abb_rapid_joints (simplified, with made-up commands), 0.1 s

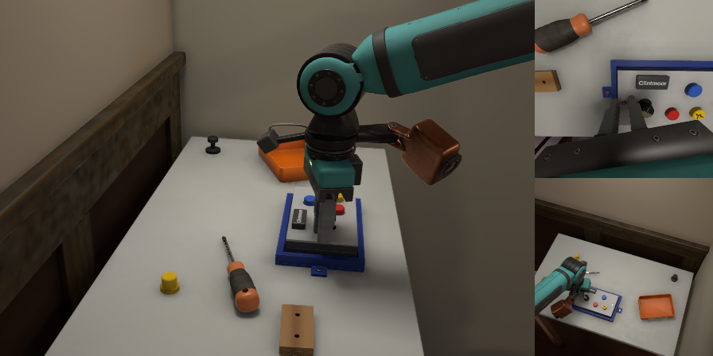R joints -3 6 106 0 67 153, 696 36 53, 0 0 -100, 50 -87 0, 17. Camera 498 747 470, 34 -84 -42, -92 -39 3
MoveAbsJ [-3.2,6.2,106.3,0.1,67.2,153.2], v10, fine, tool0;
g_MoveTo 17.0;

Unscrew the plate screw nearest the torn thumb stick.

MoveAbsJ [-3.3,6.2,106.3,-0.2,67.4,153.6], v20, fine, tool0;
